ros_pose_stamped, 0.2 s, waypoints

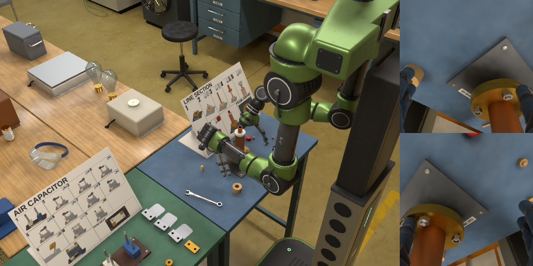R 407 -67 953, -24 20 -95, -65 -76 0, 126, tips 0 -75 146, 12 74 146, -12 74 147. L 416 93 953, -24 -20 -95, 64 -77 0, 126, tips 0 74 145, 12 -74 147, -12 -74 146. Base. Camera -354 1051 2200, 52 -54 -66, -74 -67 -4
right_pose: {position: {x: 0.4068, y: -0.0671, z: 0.9528}, orientation: {x: -0.927, y: 0.340, z: 0.149, w: 0.052}}
right_gripper: {position: 0.1261}
right_thumb: {thumb_x: 0.0000, thumb_y: -0.0749, thumb_z: 0.1457}
right_index: {index_x: 0.0115, index_y: 0.0744, index_z: 0.1462}
right_middle: {middle_x: -0.0115, middle_y: 0.0743, middle_z: 0.1466}
left_pose: {position: {x: 0.4165, y: 0.0926, z: 0.9531}, orientation: {x: 0.928, y: 0.337, z: -0.148, w: 0.054}}
left_gripper: {position: 0.1261}
left_thumb: {thumb_x: 0.0000, thumb_y: 0.0744, thumb_z: 0.1452}
left_index: {index_x: 0.0115, index_y: -0.0736, index_z: 0.1466}
left_middle: {middle_x: -0.0115, middle_y: -0.0740, middle_z: 0.1463}
base: {forward: 0.0000, left: 0.0000, turn_left: 0.000}

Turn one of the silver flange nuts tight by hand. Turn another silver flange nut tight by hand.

right_pose: {position: {x: 0.3935, y: -0.0748, z: 0.9524}, orientation: {x: -0.927, y: 0.340, z: 0.148, w: 0.053}}
right_thumb: {thumb_x: 0.0000, thumb_y: -0.0753, thumb_z: 0.1453}
right_index: {index_x: 0.0115, index_y: 0.0743, index_z: 0.1463}
right_middle: {middle_x: -0.0115, middle_y: 0.0743, middle_z: 0.1461}
left_pose: {position: {x: 0.4025, y: 0.1110, z: 0.9536}, orientation: {x: 0.929, y: 0.337, z: -0.147, w: 0.054}}
left_thumb: {thumb_x: 0.0000, thumb_y: 0.0744, thumb_z: 0.1450}
left_index: {index_x: 0.0115, index_y: -0.0731, index_z: 0.1464}
left_middle: {middle_x: -0.0115, middle_y: -0.0740, middle_z: 0.1464}
base: {forward: -0.0001, left: -0.0002, turn_left: 0.000}
